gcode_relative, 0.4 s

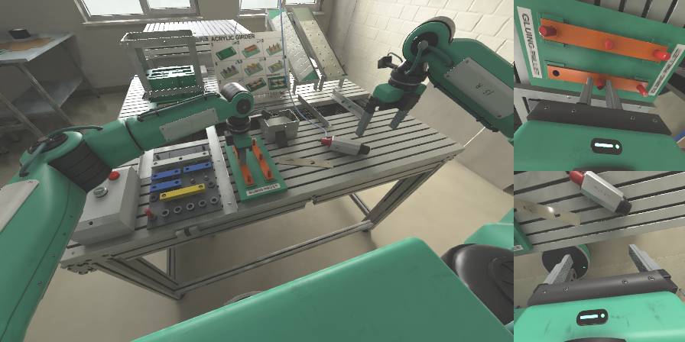R 449 -491 181, 0 -1 -100, 0 -100 1, 110. L 576 -110 51, -1 0 -100, -100 -2 1, 23. Camera 131 -26 478, 65 -20 -74, -30 -95 0

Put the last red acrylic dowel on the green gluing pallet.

T1 G91 G1 X0.0 Y-0.1 Z0.0
T2 G91 G1 X-1.4 Y1.8 Z17.0
